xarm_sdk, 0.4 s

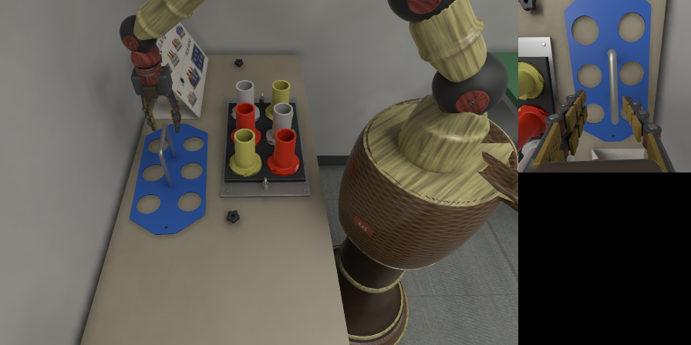R 484 -558 216, -1 0 -100, 84 -54 -1, 55. Base. Camera 700 205 895, -38 -51 -77, -81 59 1
arm.set_servo_cartesian([483.9, -557.9, 216.3, -179.4, 0.3, 57.3])
arm.set_gripper_position(353)
base.move(0.0, 0.0, 0.0)

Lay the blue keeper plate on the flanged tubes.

arm.set_servo_cartesian([504.0, -558.0, 215.3, -179.8, -0.1, 58.3])
